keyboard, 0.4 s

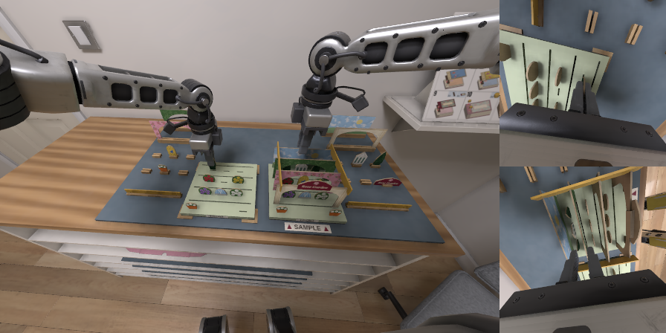R 141 283 350, -1 100 0, -8 0 -100, 18. L -124 370 383, 0 100 0, 7 0 100, 2. Base. Head -6 46. Camera 1299, 0 72 70, 100 0 0

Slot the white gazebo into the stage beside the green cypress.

R> d89 f1 w26 q1 L> x2
